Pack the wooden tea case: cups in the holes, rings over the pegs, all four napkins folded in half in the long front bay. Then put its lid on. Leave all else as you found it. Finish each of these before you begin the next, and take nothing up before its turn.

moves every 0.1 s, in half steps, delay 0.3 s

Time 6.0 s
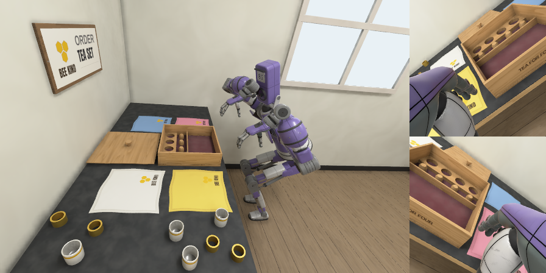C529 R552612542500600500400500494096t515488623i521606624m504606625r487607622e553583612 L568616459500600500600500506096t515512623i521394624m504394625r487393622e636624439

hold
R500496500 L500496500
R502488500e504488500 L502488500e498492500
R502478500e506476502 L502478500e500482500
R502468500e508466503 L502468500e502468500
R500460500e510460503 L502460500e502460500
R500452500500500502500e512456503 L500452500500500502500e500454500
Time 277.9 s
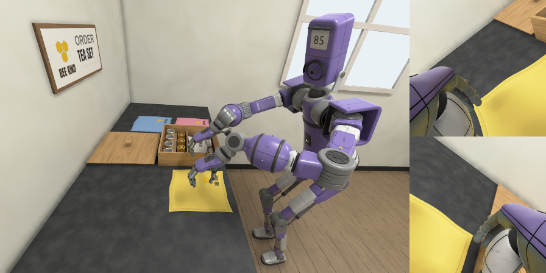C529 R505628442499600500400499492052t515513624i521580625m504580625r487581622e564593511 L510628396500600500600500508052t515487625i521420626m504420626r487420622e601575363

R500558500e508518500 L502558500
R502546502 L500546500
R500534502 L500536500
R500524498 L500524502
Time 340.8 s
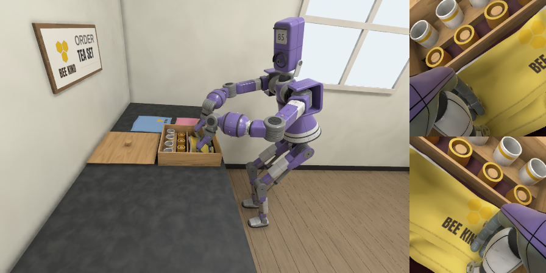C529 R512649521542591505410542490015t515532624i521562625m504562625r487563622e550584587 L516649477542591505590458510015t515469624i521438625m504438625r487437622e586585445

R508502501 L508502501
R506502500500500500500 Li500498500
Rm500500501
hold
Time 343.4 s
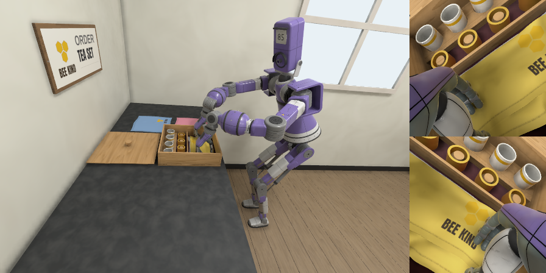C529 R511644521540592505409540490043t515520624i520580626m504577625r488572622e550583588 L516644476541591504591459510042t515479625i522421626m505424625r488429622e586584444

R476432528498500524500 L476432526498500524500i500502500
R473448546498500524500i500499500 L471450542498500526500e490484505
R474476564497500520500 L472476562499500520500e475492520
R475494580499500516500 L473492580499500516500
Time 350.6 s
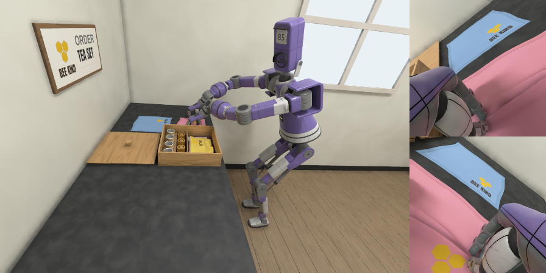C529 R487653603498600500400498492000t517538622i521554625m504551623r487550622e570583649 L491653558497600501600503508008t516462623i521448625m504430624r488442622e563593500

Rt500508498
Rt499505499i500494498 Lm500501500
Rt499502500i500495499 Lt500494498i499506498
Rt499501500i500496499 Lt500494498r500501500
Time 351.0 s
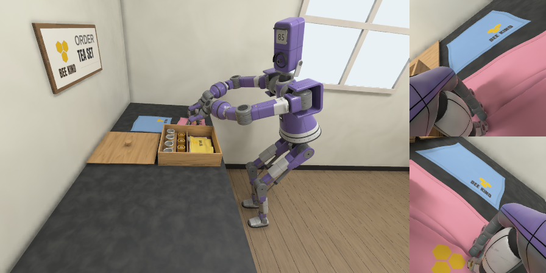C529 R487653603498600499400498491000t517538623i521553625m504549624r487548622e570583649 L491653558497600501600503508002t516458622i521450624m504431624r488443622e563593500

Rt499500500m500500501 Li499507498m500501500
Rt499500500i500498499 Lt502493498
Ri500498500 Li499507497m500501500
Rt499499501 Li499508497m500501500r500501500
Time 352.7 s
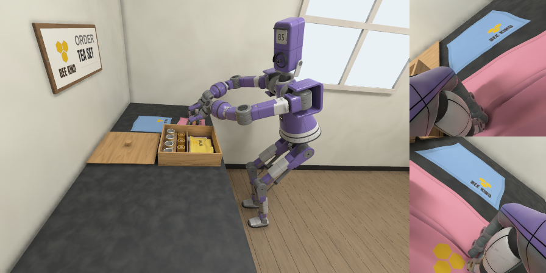C529 R487653603498600499400498492000t515536624i521551626m504549625r487548622e570583649 L491653558497600501600503508000t513458623i521452625m504434624r488447622e563593500

Lt503497499i499505498
Lm500499500
Li499504498
hold
Lt502496499i499505498
Lt502494498i499507498m500501500
Lt502492498
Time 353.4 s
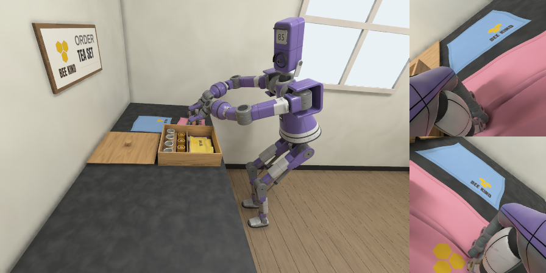C529 R487653603498600499400498492000t515536624i521551626m504549625r487548622e570583649 L491653558497600500600503508000t514458623i521452625m504434624r488447622e563593500

Rt500503499i499496499m500499500 Lt503491497i499508497m500502500
Rt500508498i499494498m500497500 Lt504490497i498508497
Rt501513496i499491497m501496499 L500508498i498509496m500503499r500501500
Rt501515495i499491496m501496498
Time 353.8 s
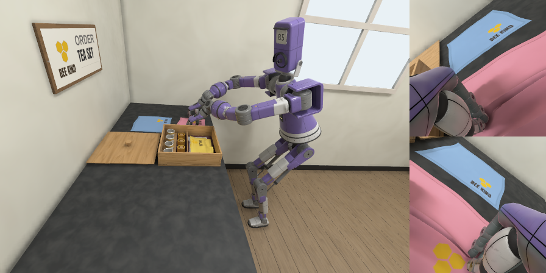C529 R487653603498600499400498492000t515536624i521551626m504549625r487548622e570583649 L491653558497600500600503508000t513457623i521452625m504434624r488447622e563593500

Ri499490496m501496498
L502506498
hold
R504510502
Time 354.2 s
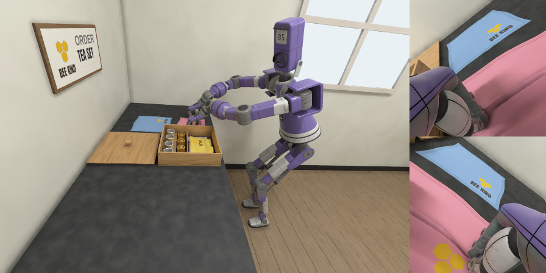C529 R487653603498600499400498491000t515536624i521550625m504548625r487548622e570583649 L491653558497600500600503508000t512456623i520452625m504436624r488448622e563593500

L500506498t505491497
hold
R502510502
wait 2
R504508502 L500504498
L500500498
R502506502 L500496498
R502502502 L500492498500500498500
R502500502502502498500 L500488500
R502498502r500499500 L498486500498500498500
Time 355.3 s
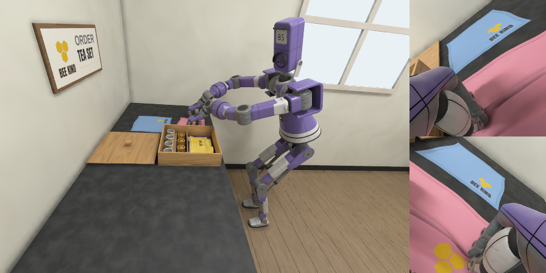C529 R487653603498600500400498492000t515537624i521550626m505548625r487548622e570583649 L491653558497600500600503508000t511455622i520452625m504436624r488448622e563593500

R502496502500500498500 L498486500
R500496502 L500488500500500498500
R498496500500500498500 L500490500
R500496498 L500492500t504503502i501501500m500499502r500502500
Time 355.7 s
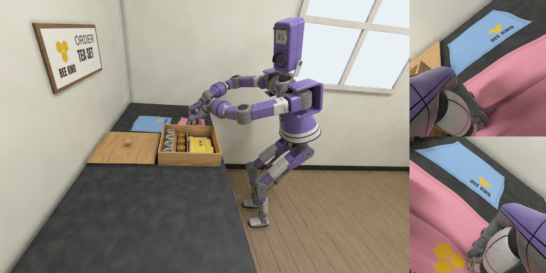C529 R487652603499600500400499492000t515537624i521550625m505547625r487547622e570582650 L491650557499600499600501508000t511455622i520452625m504437624r488448622e562592500

Lt504501503m500502502r500505500
Lt504501501i500498500r499500500
L500500500t503499500m500505500
R500498500 Lm500506500r500498500
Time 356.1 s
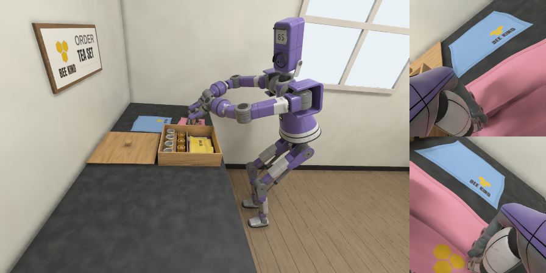C529 R487652603500600500400500492000t515537624i521550625m505547625r487547622e569582649 L491648557500600500600500508000t511456623i521452625m504436624r488449622e562591500

R498496500 L500498500i500499500m500506500
R498496500 L500496502m500505500
R498498498 Lm500506499
R498498498 L500500500502500498500m500501499
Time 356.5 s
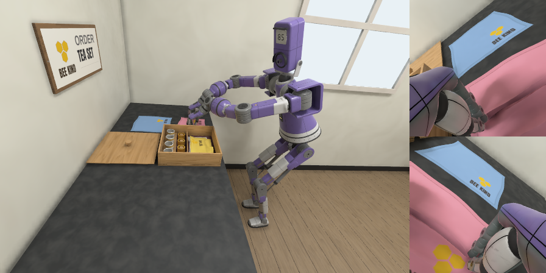C529 R488651603500600500400500492000t515537624i521550625m505547625r487547622e570582649 L491648557500600500600500508000t512458624i521451625m504441625r487449622e562591500

Lt503496499i501500500m500501500
L500500500500500500500
L500500500
Lt503498499i500499500
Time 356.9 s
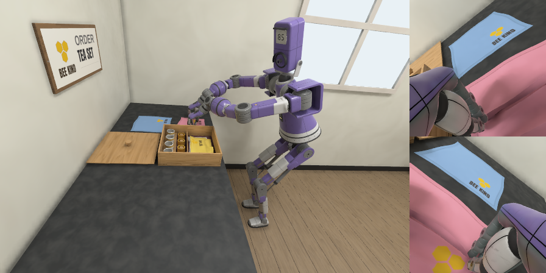C529 R487651603500600500400500492000t515537624i521550625m505547625r487547622e569581649 L491648558500600500600500508000t512458624i521452625m504447625r488449622e562591500

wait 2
Lt503497499m500501499
hold
Lt502497499i501496501m500500499r500499500
Lt502504500i501490502m500495500r499493501
L498500500t502517501i502480502m500487501r499483501
L498498500498500500500t502522501i501474501m500483500r500480500
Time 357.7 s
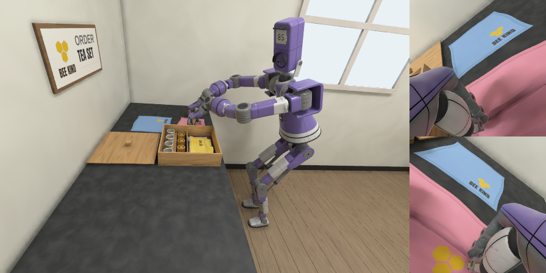C529 R487651603500600500400500492000t515537624i521550625m505547625r487547622e569581649 L491648558500600500600500508000t512458624i521452625m504447625r488449622e562591500

L498498502t501522501i500480500
L498498502498502502500t500513500i499487499m500489500r501491499
L496500500498502502500t500506500i499495499r500494500
L494500498498500500500
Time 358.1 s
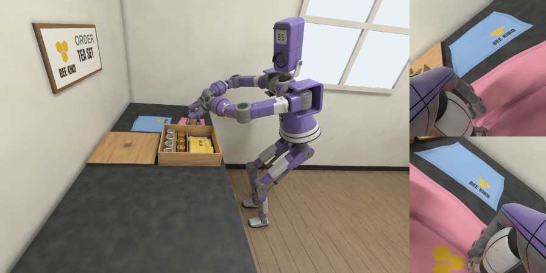C529 R487651603500600500400500492000t515537624i521550625m505547625r487547622e569581649 L491647558500600499600500509027t514474624i523431627m504432625r487432622e562590500

L496502500t501500500i499500499
L496504500t501499500
hold
L500504500
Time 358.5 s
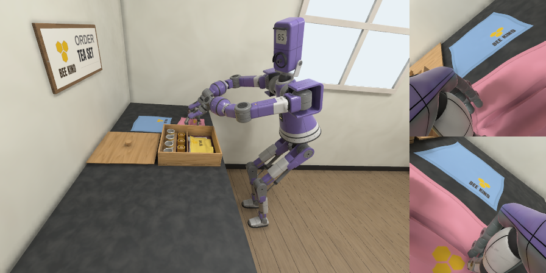C529 R487651603500600500400500492000t515537624i521550625m505547625r487547622e569581649 L490647558500600498600501508044t514483624i522423626m504424625r487424622e562590501

hold
hold
hold
L498504500
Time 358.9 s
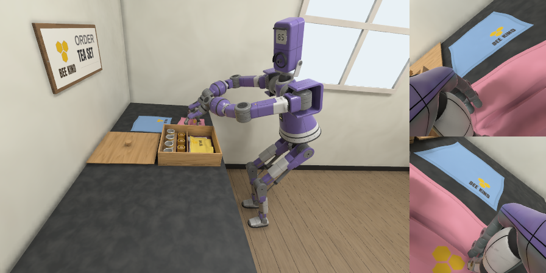C529 R487651603500600500400500492000t515537624i521550625m505547625r487547622e569581649 L489648558500600498600501508043t515482624i521424625m504424625r487424622e562590502

L498508500
L500512500
L500514500
L500514500
L500510500498500500500
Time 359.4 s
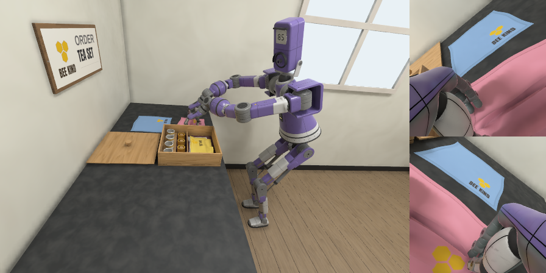C529 R487651603500600500400500492000t515537624i521550625m505547625r487547622e569581649 L489649558500600498600501508043t515482624i521424625m504424625r487424622e562591502

L500508500
L500506500
hold
hold
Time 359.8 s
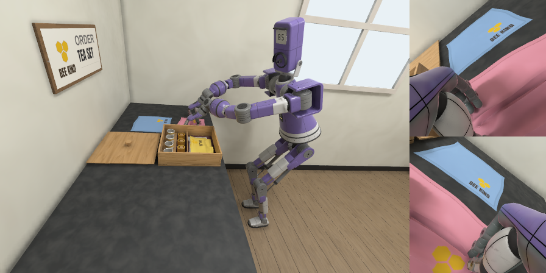C529 R487651603500600500400500492000t515537624i521550625m505547625r487547622e569581649 L489652558500600497600501508043t515482624i521424625m504424625r487424622e563592503

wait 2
L500502500
L500506498
L500506500
L500506500
hold
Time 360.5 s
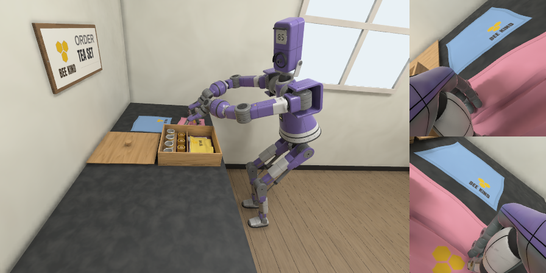C529 R487651603500600500400500492000t515537624i521550625m505547625r487547622e569581649 L489653558500600497600501508043t515482624i521424625m504424625r487424622e563593503

L500508500
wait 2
L500506498500500498500
Lt501499500
L500506500500500498500
Lm501499500
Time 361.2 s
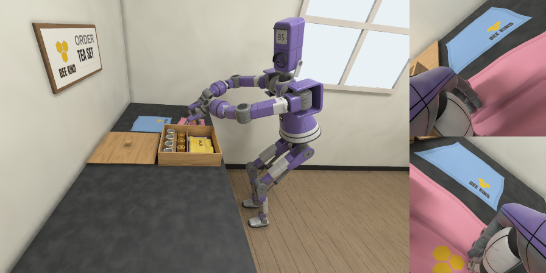C529 R487651603500600500400500492000t515537624i521550625m505547625r487547622e569581649 L489653558500600497600501508043t514483624i521424625m504424625r487424622e563593504

Li500500501
hold
Lm500499500
hold
L502508498500500500500m499500500
Li501499500
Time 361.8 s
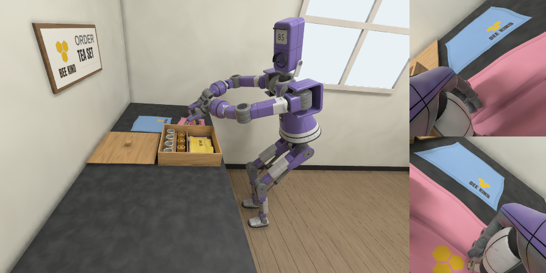C529 R487650603500600500400500492000t515537624i521550625m505547625r487547622e569581649 L489653558500600497600500508043t515482624i521425626m505424625r487424622e563593504

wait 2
Lt499501500i500499500
Lt499495500i500506500m500505500r500506500
Lt499489500i500512500m500511500r500512500
Lt500488500i500513500m500512500r500513500
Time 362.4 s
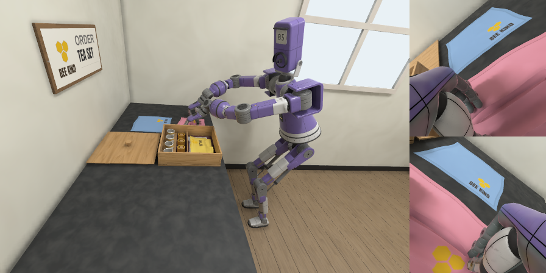C529 R487650603500600500400500492000t515537624i521550625m505547625r487547622e569581649 L489653557499600498600501508043t516482624i521424626m504424625r487424622e563593503

Lt500488500i500501499m500512500r500513499
Lt500489500m500511500r500506499
L506508502500500498500t500496499i499512498m500501500r500503500
L502508500t501491496i499517497m501501498r500502500
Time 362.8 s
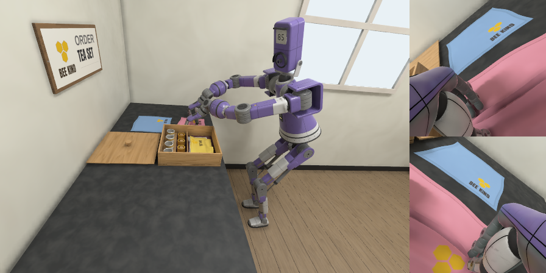C529 R487651603500600500400500492000t515537624i521550625m505547625r487547622e569581649 L489653557499600498600501508025t515472624i521428627m504435625r487436622e563593503

Lt502485494i499519497m501503498r500503500
Lt502487495r500503500
L504504500500500500500
Li500507498r500501500
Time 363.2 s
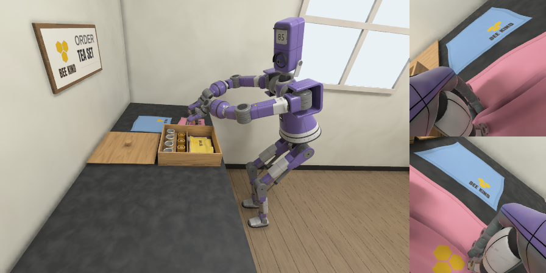C529 R487651603500600500400500492000t515537624i521550625m505547625r487547622e569581649 L489653558499600498600501508008t515463623i521438624m504440624r487442622e563593503

Lt501494498i500507498m500501499r500501500
Lm500502499r500502500
L502504500500500500500t501493498i500508498
hold
Lr500501500
Lt500492497m500502500r500501500
